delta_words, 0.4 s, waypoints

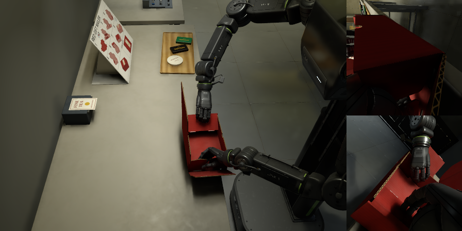R 143 916 887, -7 100 -3, 3 -3 -100, 42, tips 12 15 104, 18 70 105, 4 70 105, -10 66 102, -23 66 92. L 126 965 663, -73 66 -18, 16 -9 -98, 0, tips 13 -34 103, 17 -44 104, 6 -42 105, -11 -41 101, -22 -40 91. Base. Camera 991, 1 72 70, 100 -1 0

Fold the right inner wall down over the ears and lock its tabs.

R left 4 up 27 away 18 tipaway 4 ccw 1 tipright 1 close 6t500500500i500495500m500493500r500498500l500500500 L down 6 near 2 tipaway 0t506462473i498519488m498511493r502505498l500501500
